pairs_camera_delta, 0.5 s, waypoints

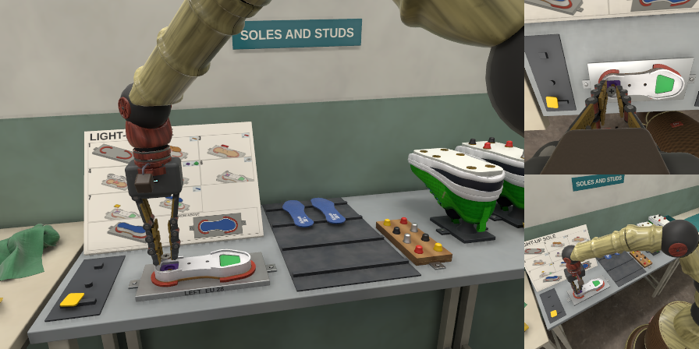R -187 146 670, 3 95 31, 99 -8 12, 18. Base. Camera 1202, -4 -95 -30

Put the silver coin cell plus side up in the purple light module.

position x=+4 y=+7 z=+2 rotation rx=+0.0 ry=+0.1 rz=-0.3 grip=-3 | base forward=+0 left=+0 turn_left=+0.0
